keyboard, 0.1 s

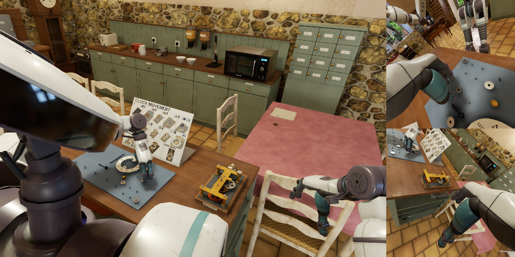R 384 587 511, 0 100 0, -21 0 98, 119, tips 21 -14 152, 30 130 154, 6 130 155. L -208 775 877, 3 100 -3, -52 4 85, 31, tips 21 -32 153, 34 -84 154, 9 -83 155. Base. Camera 837, 2 50 86, 100 -3 0

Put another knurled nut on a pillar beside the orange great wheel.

L> a1 f5 s1
